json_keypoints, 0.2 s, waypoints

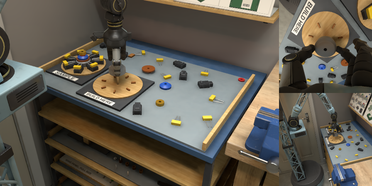R 566 -140 119, 0 0 -100, 85 53 0, 65, tips 0 -46 176, 30 94 176, 0 42 178, -30 95 176. Camera -413 -760 718, 75 39 -54, 46 -89 0
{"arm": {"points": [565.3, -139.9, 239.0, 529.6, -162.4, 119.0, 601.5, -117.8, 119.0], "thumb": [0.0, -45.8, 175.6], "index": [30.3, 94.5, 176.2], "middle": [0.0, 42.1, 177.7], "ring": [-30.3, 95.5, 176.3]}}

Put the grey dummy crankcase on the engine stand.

{"arm": {"points": [565.3, -139.9, 235.9, 536.1, -158.5, 115.8, 595.3, -121.7, 116.0], "thumb": [0.0, -29.6, 172.8], "index": [30.3, 95.0, 176.2], "middle": [0.0, 19.1, 172.8], "ring": [-30.3, 95.1, 176.5]}}
